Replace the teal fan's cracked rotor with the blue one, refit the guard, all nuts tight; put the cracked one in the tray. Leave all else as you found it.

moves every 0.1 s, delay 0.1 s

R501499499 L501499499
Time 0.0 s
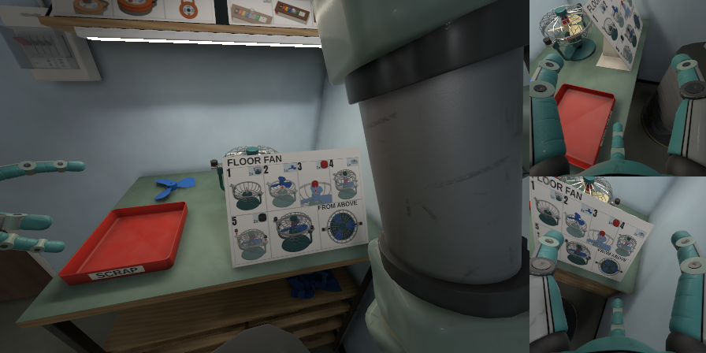C530 R568530316475552582597516519142t500418647i571541647m429541647e518481282 L423551305578546543561464429142t500582647i571459647m429459647e371578235 E470529

R501498499 L501497499
R502495499e498497502 L501494499e500495501
R502489499e499491503 L502488500e500490501
R502483500e499484503 L502482500e500484501
R502477500e499478503 L502477500e500478501
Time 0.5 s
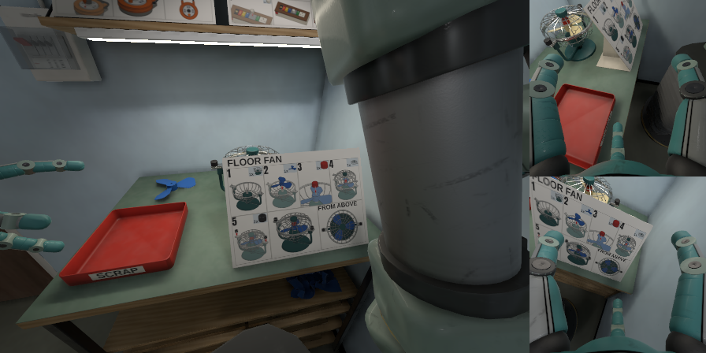C530 R568529316476552582597516519142t500418647i571541647m429541647e518480282 L423550305578545543561464429142t500582647i571459647m429459647e371577235 E470529

R502472500e498475502 L502471499e500473501
R501467499e497474501 L501466499e500469502
R501466499e496473501 L501466499e500468502
R501467499e497473501 L501466499e500468502
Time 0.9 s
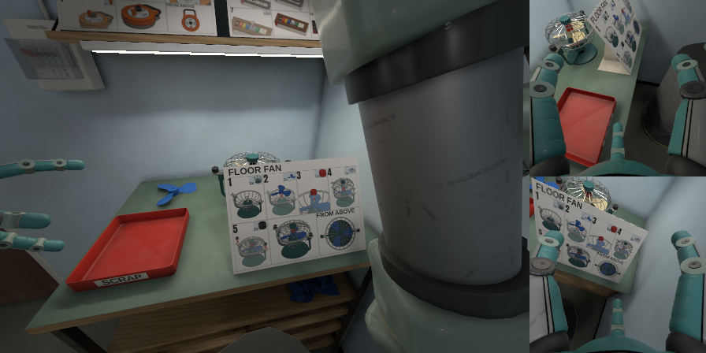C530 R568529316475552582597516519142t500418647i571541647m429541647e517480281 L423550304578545543561464429142t500582647i571459647m429459647e371576236 E470529

R501469499e498473502 L502468500e500470501
R502471499e499473502 L502471500e500472501
R502471499e498473502 L502471500e500472501
R502472500e499473502 L501472499e500473500
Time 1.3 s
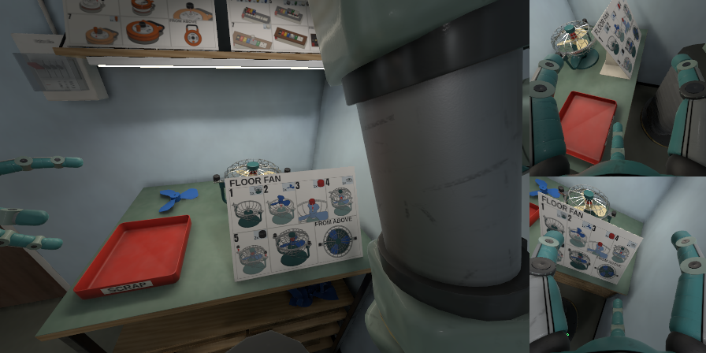C530 R568528316476552582597516519142t500418647i571541647m429541647e517480281 L423549305578545543561464429142t500582647i571459647m429459647e371576236 E470529

R501471500e498473502 L501471499e500472501
R501472500e498473503 L501471499e500473500
R501471499e498473503 L502470499e500472501
R502472499e499473503 L502471499e500472501
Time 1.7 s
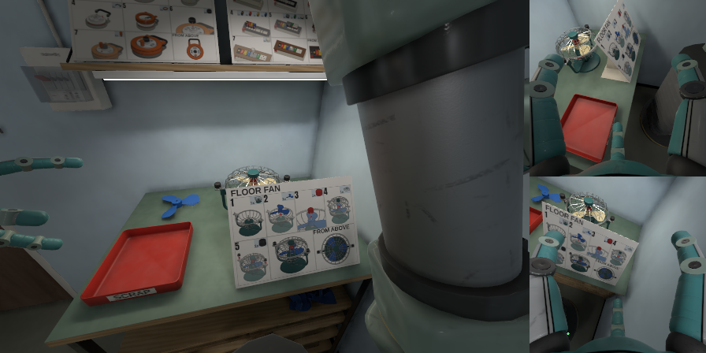C530 R568528316476552582597516519142t500418647i571541647m429541647e517480281 L423549305578546543561464429142t500582647i571459647m429459647e371576236 E470529

R502471499e498473502 L502470499e500471501
R502472499e499473502 L502471500e500472501
R502471499e498473502 L501470500e500472501
R501471499e498473503 L501470499e500472501
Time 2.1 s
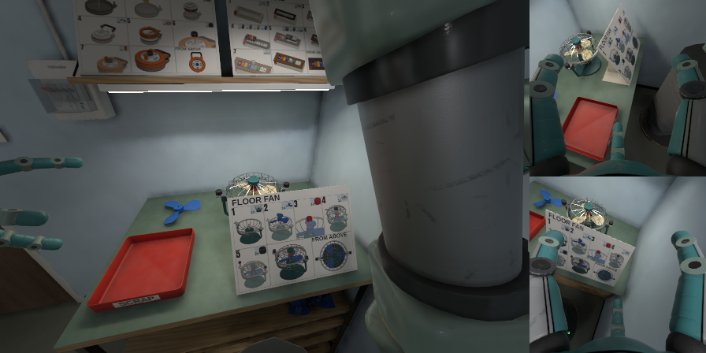C530 R568528316476552582597516519142t500418647i571541647m429541647e517480281 L423549304578546543561464429142t500582647i571459647m429459647e371576236 E470529

R501471499e498473503 L501470499e500472501
R501471500e498473503 L502471499e500472501
R502471500e499472503 L502471499e500472501
R502471500e499472503 L502471499e500471501
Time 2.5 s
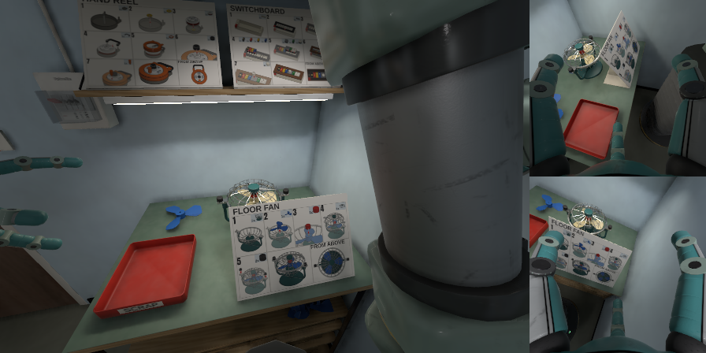C530 R568528316476552582597516519142t500418647i571541647m429541647e517480281 L423549304578546543561464429142t500582647i571459647m429459647e371576236 E470529

R502471499e499472503 L502471500e500471501
R502471499e499472503 L502471500e500471501
R502473499e499472503 L502473499e500473500
R502477499e500472504 L501476499e500476499
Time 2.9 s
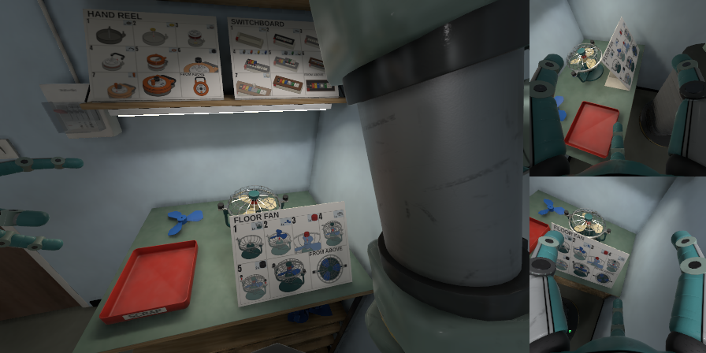C530 R568528316476552582597516519142t500418647i571541647m429541647e517480281 L423549305578546543561464429142t500582647i571459647m429459647e371576236 E470529

R502483499e500479504 L501482499e500482499
Re499487504
L502494499
hold
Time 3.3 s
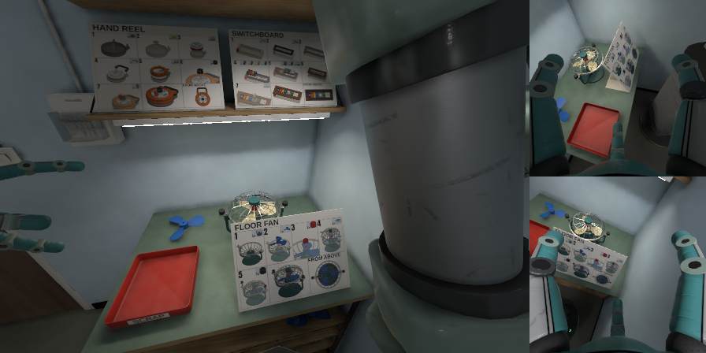C530 R568530315476552582597516519142t500418647i571541647m429541647e518481282 L423551305578545544561464429142t500582647i571459647m429459647e371578235 E470529

hold
hold
E510503
E534509
E568518
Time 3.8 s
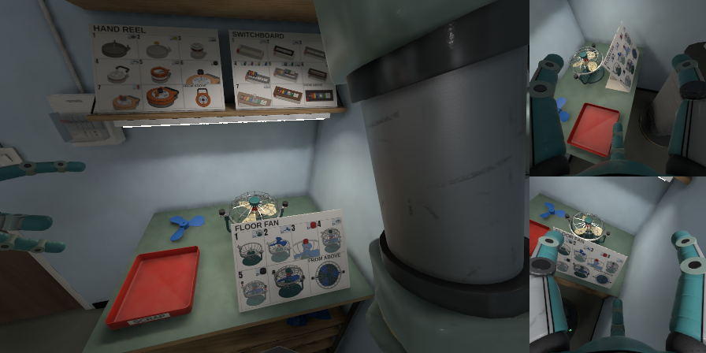C530 R570530314477552582597516517142t500418647i571541647m429541647e519481281 L424551306579546542559464428142t500582647i571459647m429459647e371578238 E471530

E599526
R501498499 E619531
E621531
E604527
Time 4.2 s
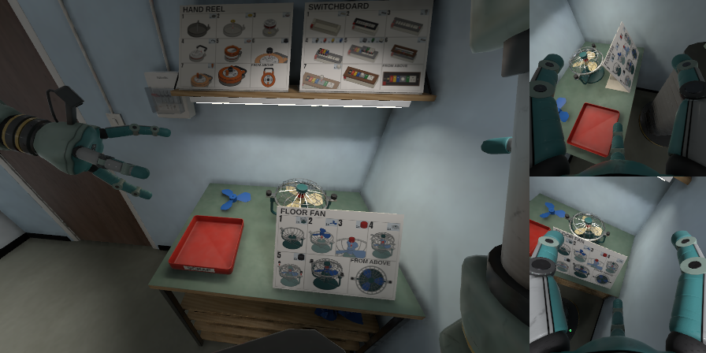C536 R599527281512552584596516477142t500418647i571541647m429541647e539478271 L463548332589546507526464410142t500582647i571459647m429459647e386576291 E495536

E572519
hold
hold
hold
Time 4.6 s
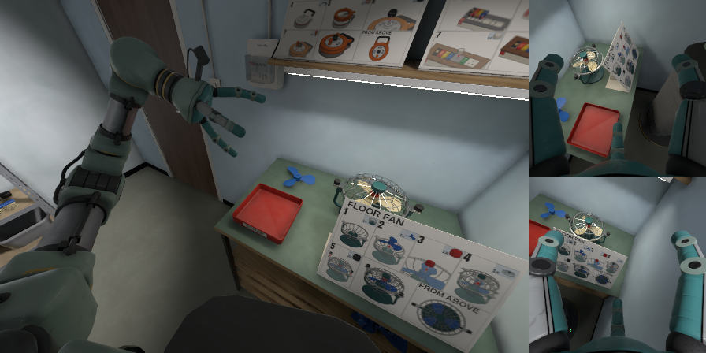C541 R611526250537552577584516448142t500418647i571541647m429541647e551477259 L496546340587545480497464407142t500582647i571459647m429459647e411574324 E512541

hold
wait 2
R501499498t500501500i499500500m501500500 Lt500499500i499501500m501501500
R501499495498502501500t500504501i495497502m505497502 L502499498501500501500t500496501i494503502m506503502
R502500490495505503500t500516505i479488506m521488506 L502500498502499501500t500483504i479512506m521512506
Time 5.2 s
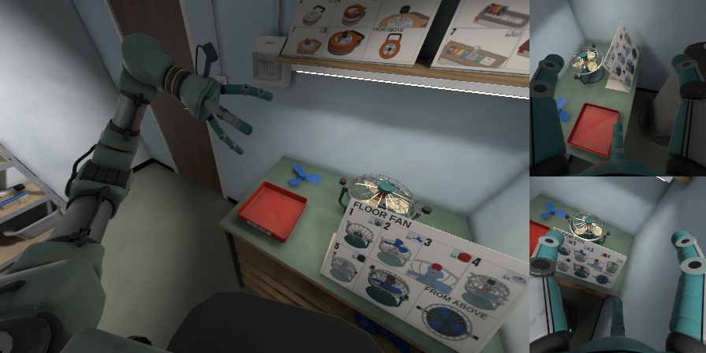C541 R611525249538553576583516447142t500420647i569540647m431540647e551477259 L497546340586546479496464407142t500581647i569460647m431460647e412574325 E513541

R502503482489510506500t500504500i497498500m503498500 L502502500503498503500t500496500i496502500m504502500
R502505473483515510500t500505498i498499497m502499497 L502505502503497505500t500499499
R499506464476522514500t500496497i506503496m494503496 L503508504505496507500t500503497i506497496m494497496
R494506458470528516500t500503499i499499498m501499498 L503510505506495509500t500496499i498501498m502501498
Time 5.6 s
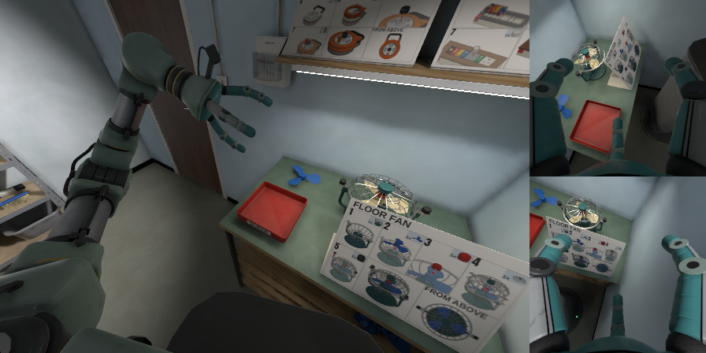C541 R611527241542567561574514434128t500427647i562536647m438536647e554480266 L498548341585550483500467406132t500574647i564463648m436463648e412572325 E513541

R487503456465532518500i497498499m503498499 L503512506507495510500t500494501i493504501m507504501
R481500457462535519500t500506500i493496500m507496500e526546557 L503513506507494510500t500481502i476514502m524514502
R474496462461537520500i496498500m504498500e528553557 L503513506508494511500t500496499i497502499m503502499
R468493468460539520500t500507500i496498500m504498500e531558554 L502514507508494511500t500497498i499501498m501501498
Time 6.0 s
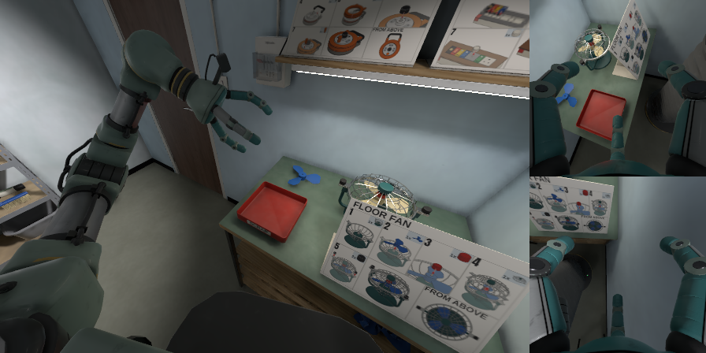C541 R606529227540591514544495410118t500432647i557533647m443533647e562492282 L498553344580560492509475404099t500560648i548472649m452472649e411569325 E513541

R463490475461540520500t500509500i496498500m504498500 L502514507508494511500t500500499i503498498m497498498
R459488483463540520500t500509500i493496500m507496500 L502514507508494510500t500493501i485509499m515509499
R456487493465541520500t500507500i496498500m504498500 L503514507508495510500t500499500i498501500m502501500
R453486501466542520500t500506500i493496500m507496500e550573529 L503513506508495511500t500495500i496502500m504502500
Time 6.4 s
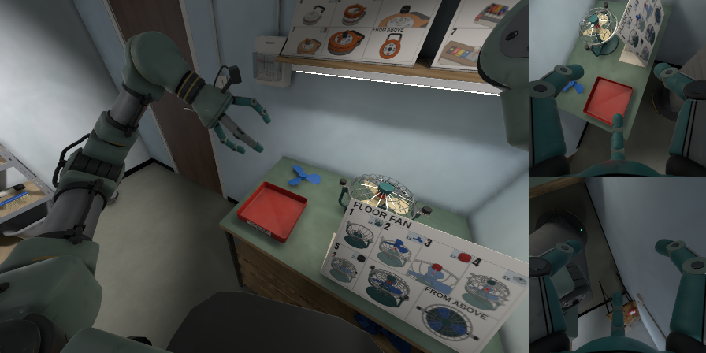C541 R593526219514592463508462408102t500442647i552530647m448530647e573511296 L499558346572569502518485403092t500559648i545474647m455474647e410566324 E513541

R451486511469544519500t500505500i496498500m504498500e554575522 L502514507508495511500t500497499
R450488519471545519500t500506500i493496500m507496500e564576510 L502514507508495511500t500493499i496502499m504502499
R450490529474546517500t500506500i496497500m504497500e559571502 L501514507508495510500t500491500
R449492537477546516500t500506500i493496500m507496500 L501514506508495510500i496502500m504502500
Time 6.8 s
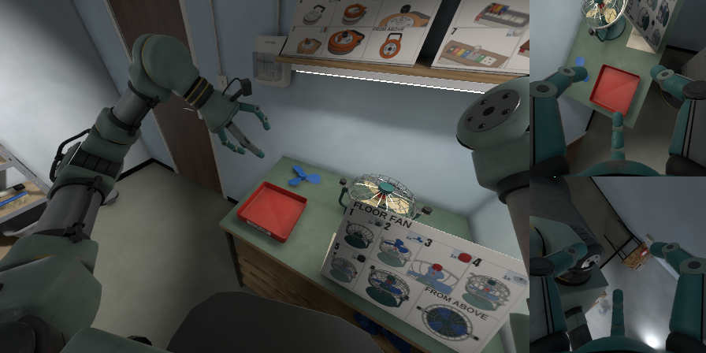C541 R576522224473574438478433429088t500449647i545526647m455526647e591533300 L499563349563576512524495403087t500553646i544474646m456474646e410563325 E513541

R449494547481547513500t500506500i496497500m504497500 L501513506508495510500i496503500m504503500
R448497554484547510500i493496500m507496500 L500514507508495510500t500496499i496503500m504503500
R449501562488547507500t500505500i496498500m504498500e534541487 L500514507508495510500t500495500i496503500m504503500
R451506568491546504500t500505500i493496500m507496500e531533485 L500514507508496509500t500492500i493504500m507504500
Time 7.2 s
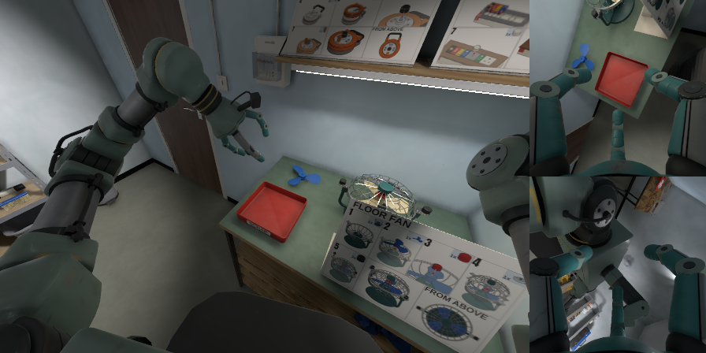C541 R558520240435556449459418461075t500455647i539523647m461523647e604549297 L499568352554581522529507405076t500546646i540477646m460477646e411561325 E513541

R454511574494545501500t500505500i496498500m504498500e528525484 L500514507508496509500t500495500i496502500m504502500
R458516579497544497500t500506500i493496500m507496500e525516484 L499514507508496509500t500492500i493504500m507504500
R461521581501541492500t500506500 L499514507508496510500t500495500i496502500m504502500
R463526581505538488500t500506500i493496500m507496500 L499514507508496510500t500492500i493504500m507504500
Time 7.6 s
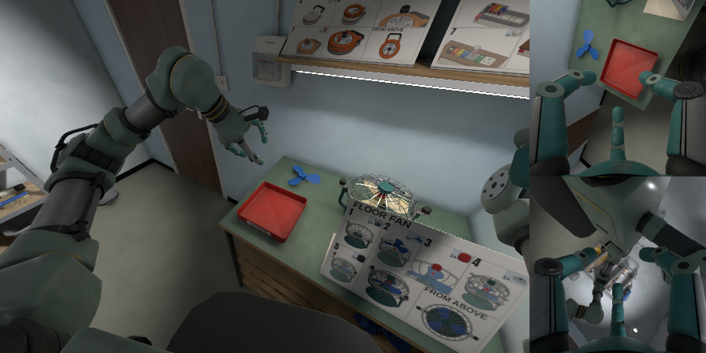C541 R543524266419556480445417489060t500462647i533519647m467519647e612555293 L498574355544584531532518407060t500537647i533481647m467481647e412559326 E513541

R464531579508535483500t500506500 L499514507508496509500i496502500m504502500
R466534578510533480500t500506500i495497500m505497500 L499514507508496509500t500495500i493504500m507504500
R470538577512531476500t500506500i495497500m505497500 L498514507508496509500t500495500i496502500m504502500
R473540577513529474500t500506500i495497500m505497500 L498513507508496509500t500495500i496502500m504502500
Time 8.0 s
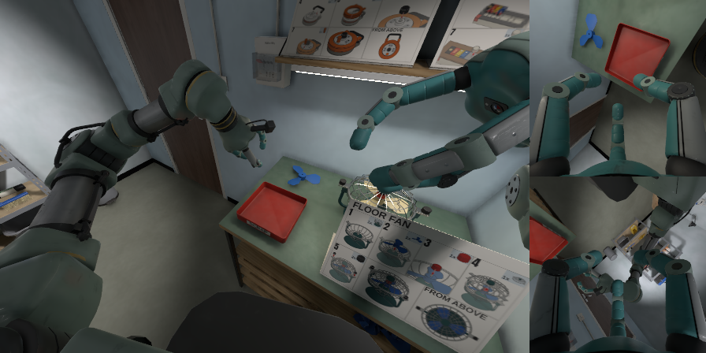C541 R533536292431571512429430506046t500470647i527516647m473516647e614549291 L498579358534585541534529410046t500531647i527485647m473485647e414557327 E513541

R477542574514527472500t500505498i495497498m505497498 L498513506508497508500t500497500i497502500m503502500
R481542570515524472500t500516493i481489491m519489491 L499512506508497508500t500488496i485509494m515509494
R486538561515520475500t500501500i499499500m501499500 L499511505507498507500t500499500i498501500m502501500
R490532550513516478500t500496502i503502502m497502502 L499509503506498506500t500489496i488507495m512507495
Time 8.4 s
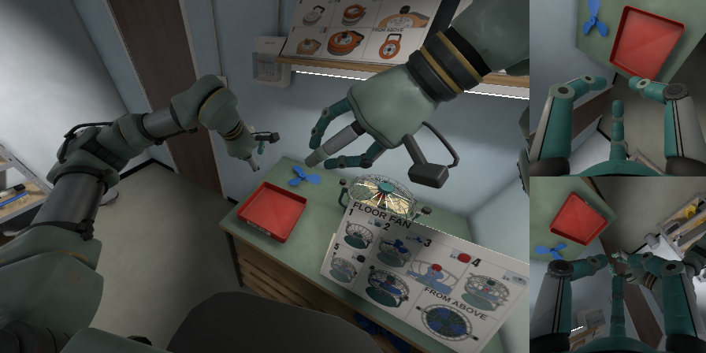C541 R527550316461584538414452519019t500481643i514508642m485508642e608539293 L497583361525584549533540414026t500522645i518490644m482490644e416556327 E513541

R494522536511512483500 L499506502t500505502i505497503m495497503
R496514523508508488500 L500503501503499503500
R498507512t500499500 L500501500
hold
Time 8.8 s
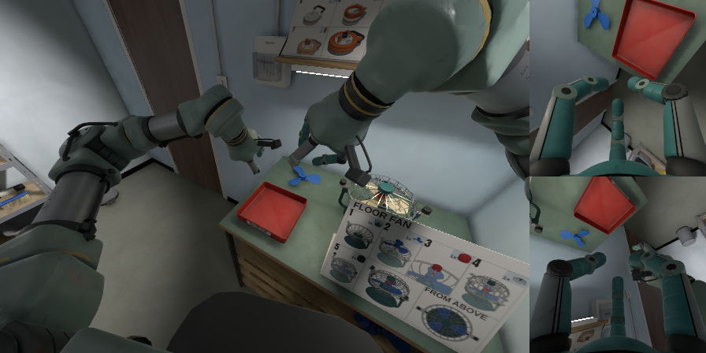C541 R526556326479585549410463525037t500473647i522513646m478513646e602534295 L497585362522583552533544416034t500526646i522488646m478488646e417556328 E513541

hold
hold
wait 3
R500498497 L501498497
R500497497 L501497497
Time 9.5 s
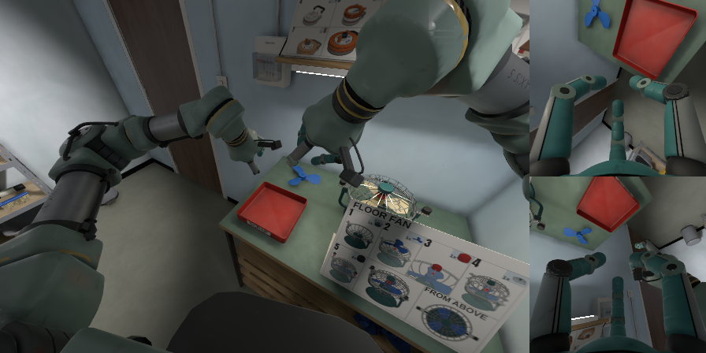C541 R526557327480584550410464525037t500473646i523513646m477513646e602534295 L497585362521583552533544417036t500527647i523487647m477487647e417556328 E513541

Le502504501
R500498497
hold
hold
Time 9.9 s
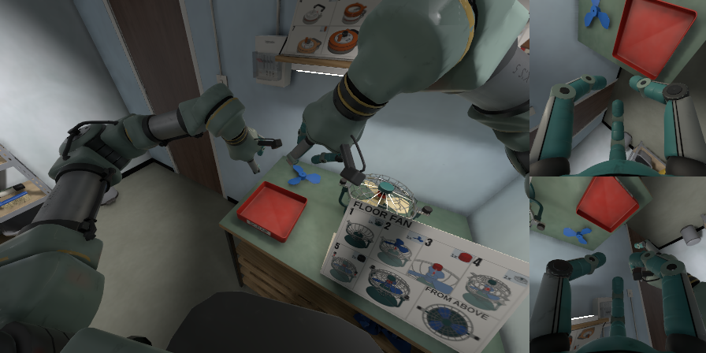C541 R526555327480584550410464525037t500473646i523513646m477513646e602532295 L497584362521583552533544417036t500527647i523487647m477487647e417555328 E513541

hold
hold
B501500497
B506499488
B513498473
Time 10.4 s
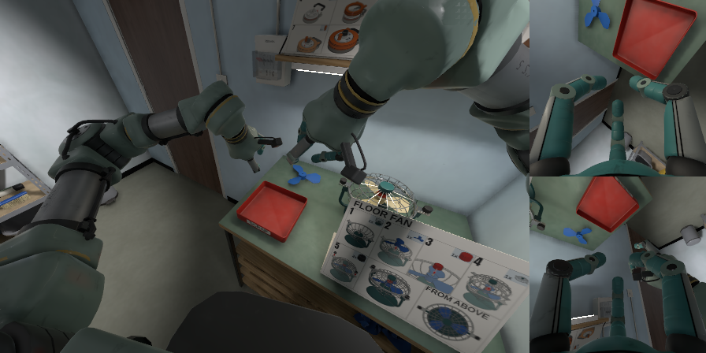C541 R526555327480584550410464525037t500473646i523513646m477513646e603532295 L497583362521582552533544417036t500527647i523487647m477487647e419555329 E513541

L503500501500500500500 B519497459
B525495446
B530494437
L503499499 B533494431
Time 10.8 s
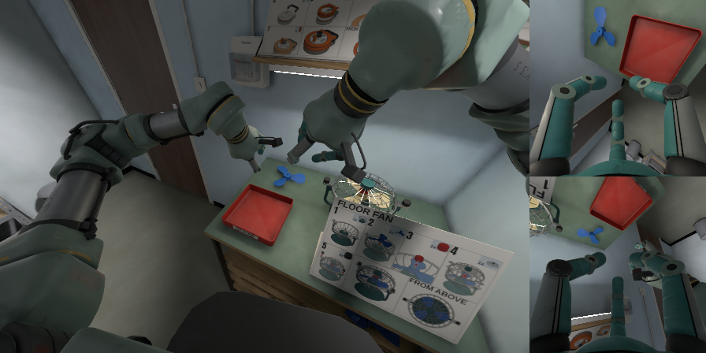C541 R526555327480585550410464525037t500473646i523513646m477513646e606533295 L498583363522582552533544417036t500527647i523487647m477487647e422555333 E513541

B534493428
B534493428
B532493431
B528494438
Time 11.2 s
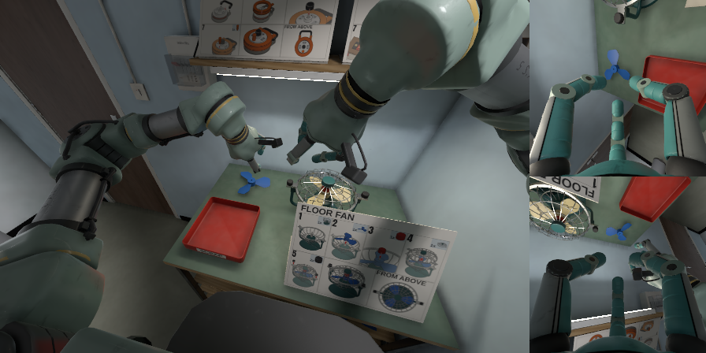C541 R526555326480585549410464525037t500473646i523513646m477513646e604532293 L497584361521583552533544417036t500527647i523487647m477487647e421555331 E513541

B523496449
B518497462
B511498476
hold
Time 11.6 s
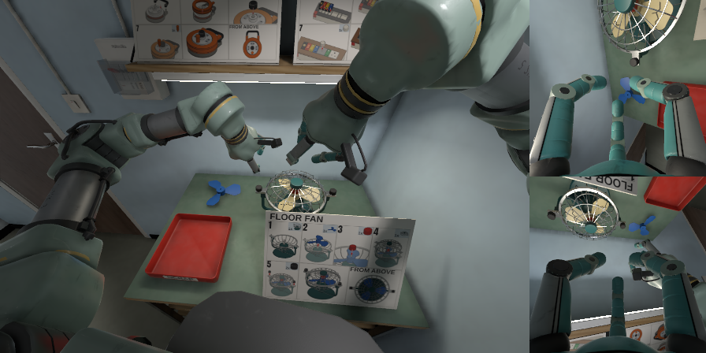C541 R525555326480584550410464525037t500473646i523513646m477513646e601532293 L496583361521583552533544417036t500527647i523487647m477487647e417555327 E513541

hold
hold
hold
hold
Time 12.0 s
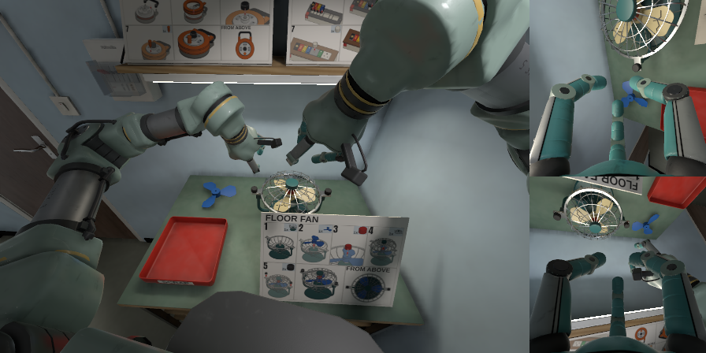C541 R526555326480584550410464525037t500473646i523513646m477513646e602532295 L497583361522582553533545417036t500527647i523487647m477487647e417555328 E513541

hold
hold
hold
hold
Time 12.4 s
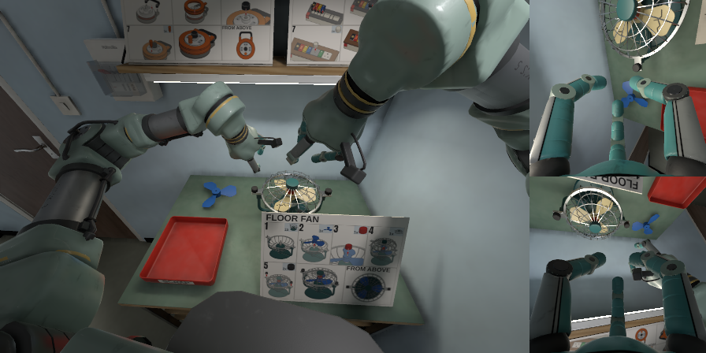C541 R526555327480585549410464525037t500473646i523513646m477513646e601532294 L497584362521583552533544417036t500527647i523487647m477487647e417555327 E513541

hold
hold
hold
hold
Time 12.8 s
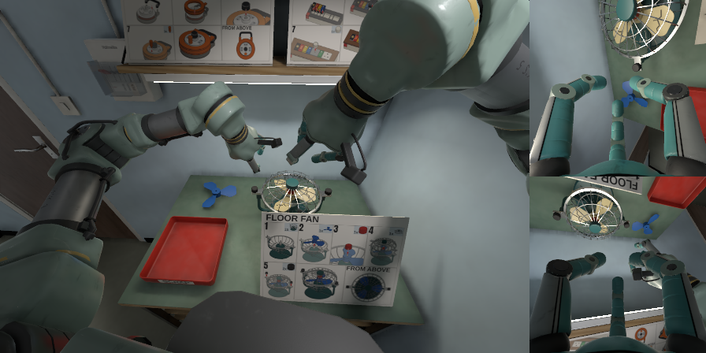C541 R526555326480584550410464525037t500473646i523513646m477513646e602532295 L497583362522582552533544417036t500527647i523487647m477487647e417555328 E513541

L501500500
R503501503499500500500 L500503503496502503500
R506504509497501499500 L499508509491504506500
R508508522495502498500 L498520520486507510500
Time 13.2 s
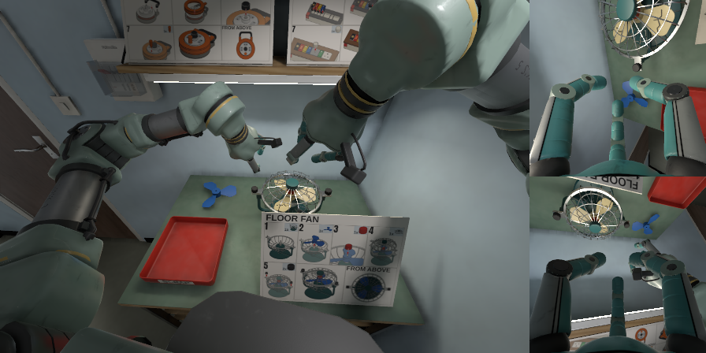C541 R526555327480585549410464525037t500473646i523513646m477513646e602533295 L497584362521584551532543416036t500527647i523487647m477487647e418555328 E513541

R511513537494503498500 L498533530482509512500
R513518552493503497500 L497549536480510513500
R517523562494503497500 L497562535479510513500
R523528565495504496500 L497566528478511512500e536523511
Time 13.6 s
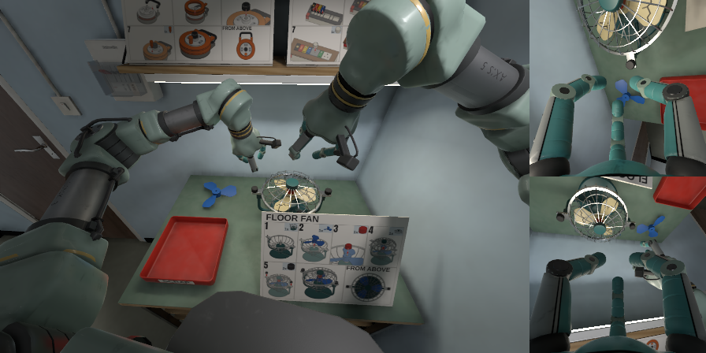C541 R529560339483589543410469530037t500473646i523513646m477513646e601536297 L496596371513594532518529406036t500527647i523487647m477487647e425557331 E513541

R530532563496504496500 L498563520479511511500
R539537555496504496500 L499549511480510509500
R546541547496504496500 L500534505483509508500
R551547538495504496500 L501518502489506505500
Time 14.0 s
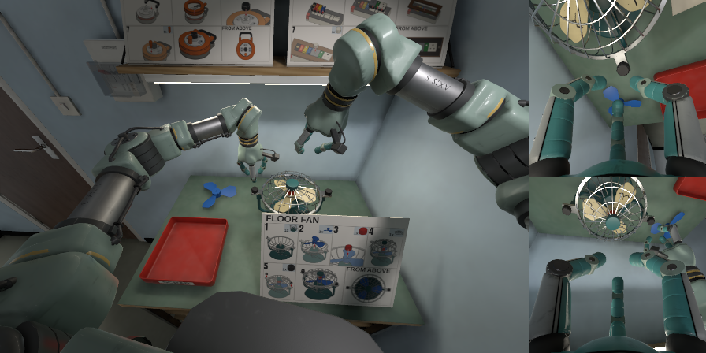C541 R539571358489592538410474535037t500473646i523513646m477513646e600542298 L495616377504600507505507400036t500527647i523487647m477487647e436563333 E513541

R552551530493504496500 L501508500
R551556523490504497500 L500502499498501501500
R547560518487504497500
R542564515485504497500
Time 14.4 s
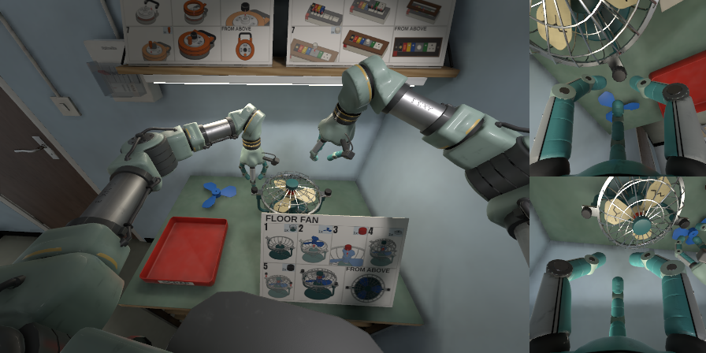C541 R555588369494595530411481541037t500473646i523513646m477513646e602550298 L495619378500600500501500400036t500527647i523487647m477487647e438563334 E513541

R537567513484503497500
R529563511483503497500
R521557509483503497500
R513543506485503497500 L500498498
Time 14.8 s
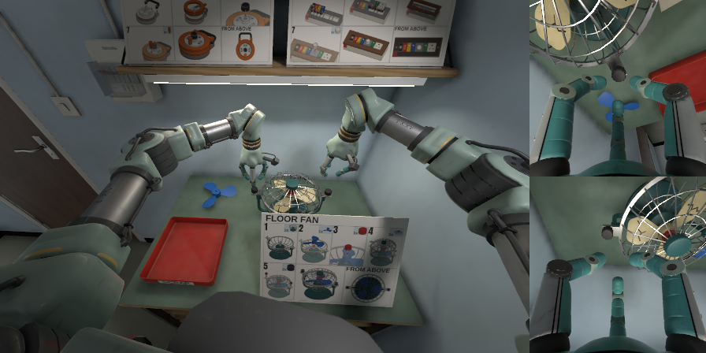C541 R567609373497599513412492547037t500473646i523513646m477513646e596558302 L495619378500600500501500400036t500527647i523487647m477487647e438563333 E513541

R508530503489502497500
R504516500
R502506499497501499500
hold
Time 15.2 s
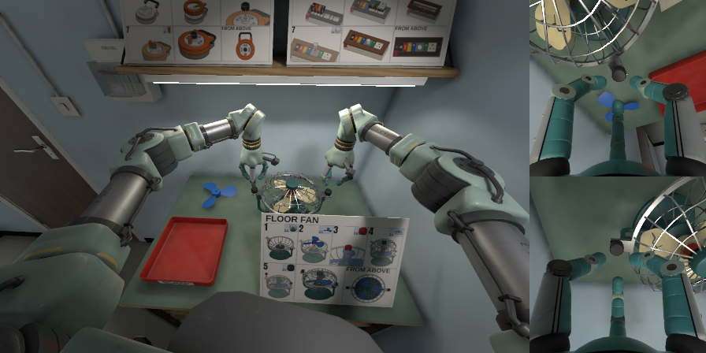C541 R569619374500600500413499549037t500473646i523513646m477513646e588560305 L495619377500600500501500400036t500527647i523487647m477487647e439562333 E513541

hold
hold
hold
R500503496 L500503498
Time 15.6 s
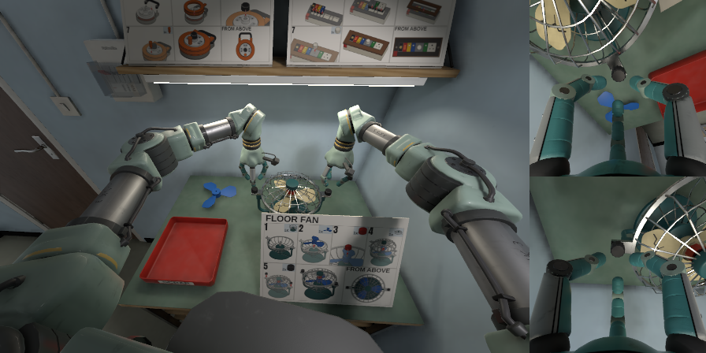C541 R570619374500600500413500549037t500473646i523513646m477513646e587560305 L495619377500600500501500400036t500527647i523487647m477487647e438563333 E513541

R500508495 L500508497
R500515494 L501515497
R500520495 L501520497
R500522496 L501521498
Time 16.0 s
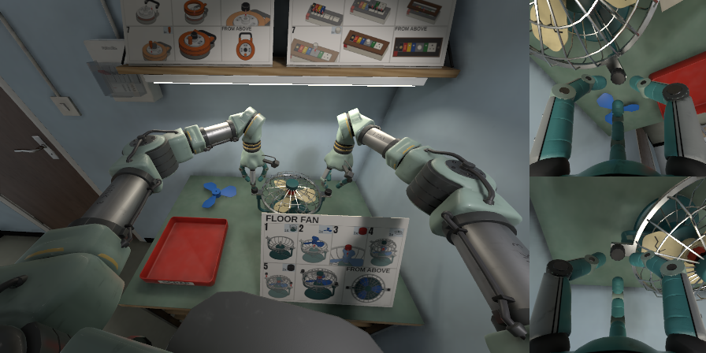C541 R570623374500600500413500549037t500473646i523513646m477513646e588563305 L495623377500600500501500400036t500527647i523487647m477487647e439565333 E513541

R500520497 L500520498
R500517497 L500517498
R499514497t500504500i497498500m503498500 L500514498t500496500i496502500m504502500
R500509497t500505500i496498500m504498500 L500509498t500495500i495502500m505502500
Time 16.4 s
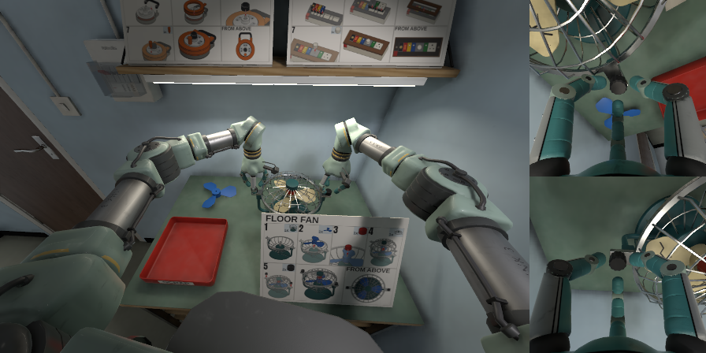C541 R570630373500600500413500549036t500474646i522513646m478513646e588567304 L495629377500600500501500400035t500526647i522487647m478487647e439569333 E513541

Ri496498500m504498500 L500505498t500495500i495503500m505503500
Rt500505500i496498500m504498500 Li499501500m502501500
R500500498t500504498i495497498m505497498 L500500499t500490496i488507494m512507494
Rt500516493i480489489m520488489 Lt500480490i475515484m525515484
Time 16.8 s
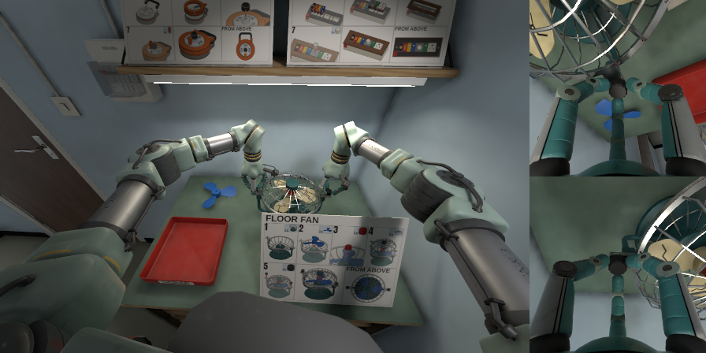C541 R570631373500600500413500550025t500480646i517510646m482511646e588568305 L495631377500600500501500400023t500520646i516490646m483490646e439570333 E513541

Rt500522488i473484482m527484482 Lt500478488i473516481m528516481
Lt500485493i482511489m520511488
Rt500523487i471485480m527483480 Lt500483491i481512487m522512486
Rt500525486i469484478m528482479 Lt500481490i478514485m524514484
Rt500526485i468483476m530481477 Lt500485493i483511490m519512489
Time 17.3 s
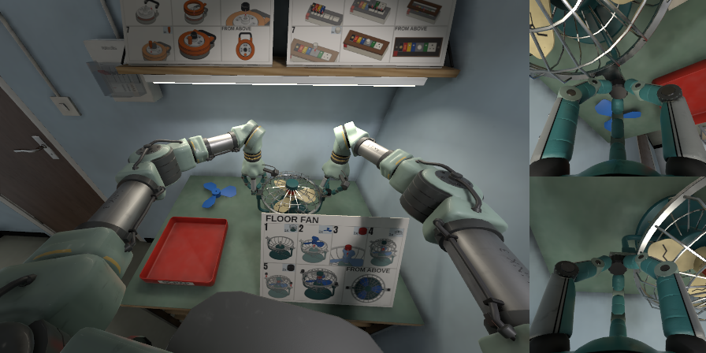C541 R570631373500600500413500549020t500482645i516508645m485510645e588568304 L495631377500600500501500400020t500519645i514491645m484491645e439570333 E513541

Rt500525485i469484477m529481477 Lt500484492i482512488m521513487
R499497496t500524486i470485478m528482479 Li483511489m520512488
Rt500523487i470485479m527482480 L499498498t500485493
Lt500482491i480513487m522513486
Ri472486480m526482480 Lt500480490i478515485m525515484
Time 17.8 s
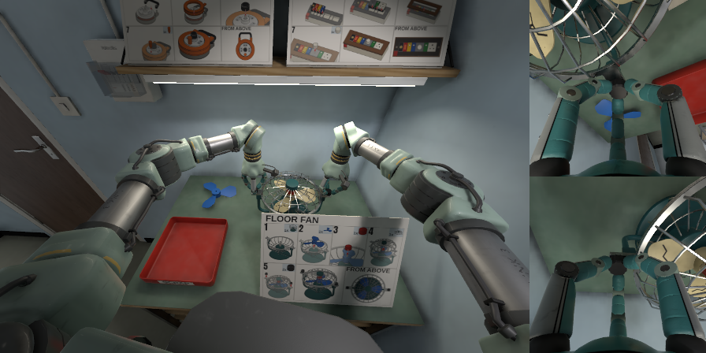C541 R569631373500600500413500549020t500482645i516508645m485510645e588568304 L495631377500600500501500400020t500519646i514491645m484491646e439570333 E513541

Lt500481490i479514486m523514485
Rt500522488i473486482m526483481 Lt500480490i478514485m525514484
Lt500478488i476515483m527515482
R500497497500488500500t500521488i474486482m526484482 L500498497500487500500t500479488m526515482
R500497497500466500500m525484482 L500498498500465500500
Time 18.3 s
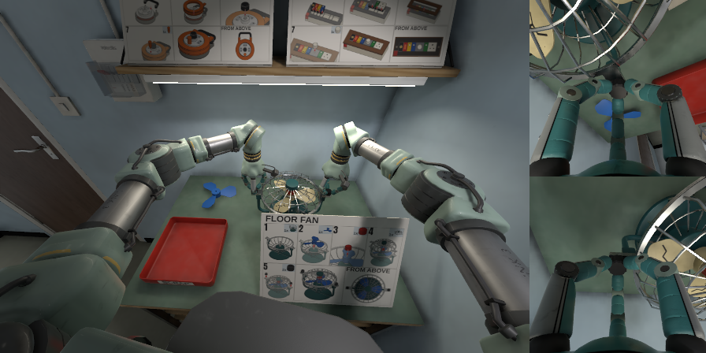C541 R569631373500600500413500549020t500482645i515509645m484509645e588568304 L495631377500600500501500400020t500519645i514491645m484491645e438570333 E513541

R500497497500446500500 L500498498500444500500t500481490i479513486m523514485e507512500
R500497497500433500500t500521489i476484483m527486482 L500497498500430500500t500485493i482510489m518512489
R500497497500428500500 L500498498500425500500i481510489
R500497497500427500500 L500497498500423500500t500482491i478511486m521515486e508517499
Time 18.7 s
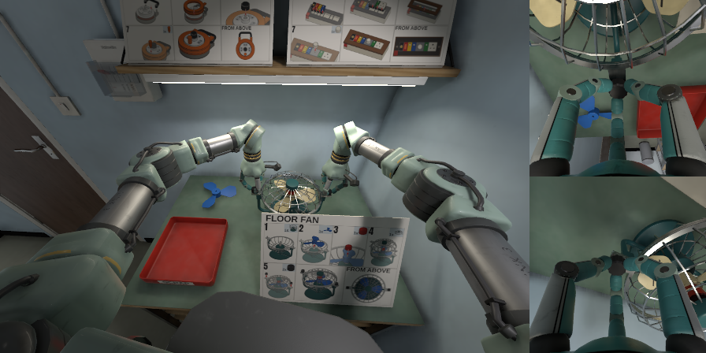C541 R570631373500600499400500496020t500482645i513510645m483507645e588565304 L495631377500600500556500417020t500519645i516492645m485490645e439573332 E513541

R500497497500426500500t500520489i478484484m527488483 L501498498500422500500t500480489i475513483m524516483
R500497497500426500500i479484485m527489483 L501498498500422500500t500478488i473514481m526517481
R500498497500426500500i480484485m526490484 L501498498500422501500i473514482
R499497497500427500500t500519490i480485486 L501498498500423501500m525517481
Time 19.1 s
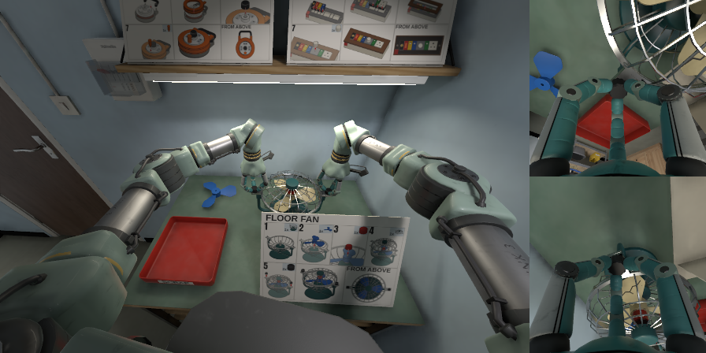C541 R570630373500600500434500425020t500482645i514509645m483508645e588563304 L494630377500600500599500487019t500518645i515492645m485491645e440577332 E513541

R499497497500428501500 L501498498500424501500
R499497497500428501500 L500498498501425500500e507506500
R499498497500429500500 L500498498501426500500t500480489i474514483m524517482e505502500
R499497497500429500500m524489485 L500497498501426500500
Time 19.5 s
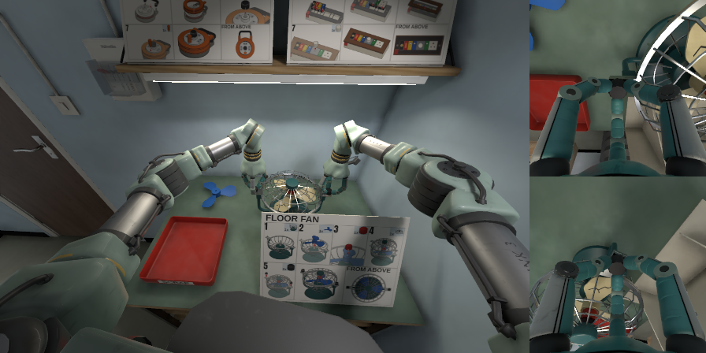C541 R570630373500600500506500400020t500482645i515509645m484508645e588562305 L494630377500600500577500564019t500518645i515492645m485490645e441580331 E513541

R499497497500429500500 L500498499500426500500i475513483m523517483e506499501
R499498497500429500500 L500498499500425500500
R499498496500429500500 L500498499500425500500e505496502
R499498496500429500500 L500498499501425500500
